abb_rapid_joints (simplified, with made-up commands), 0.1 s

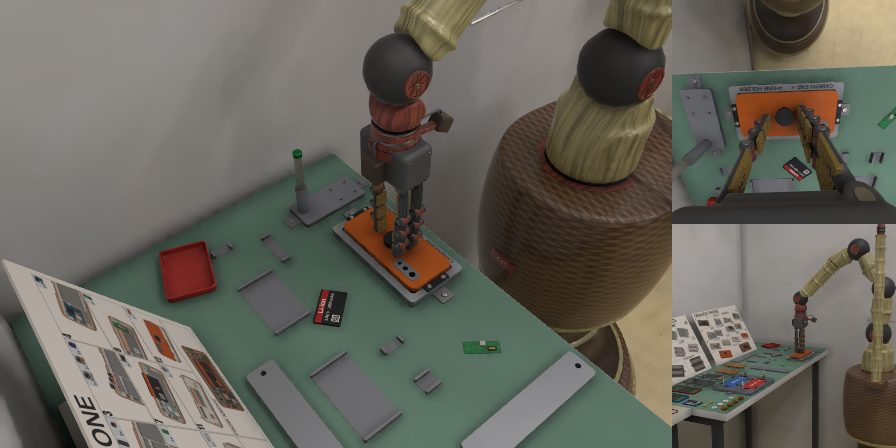R joints -1 -4 29 109 0 46 -7, 473 6 900, -1 0 -100, -12 99 0, 43. Torso joints 94. Base. Camera 843 512 1567, -33 -61 -72, -86 51 -4
MoveAbsJ [-0.5,-4.5,29.1,109.1,0.2,46.5,-6.6], v10, fine, tool0;
g_MoveTo 43.5;
Set_torso [94.4];
Set_base [0.0,0.0,0.0];

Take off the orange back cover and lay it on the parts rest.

MoveAbsJ [-0.5,-4.3,29.4,109.3,0.2,45.8,-6.6], v40, fine, tool0;
Set_base [0.1,-0.2,0.0];
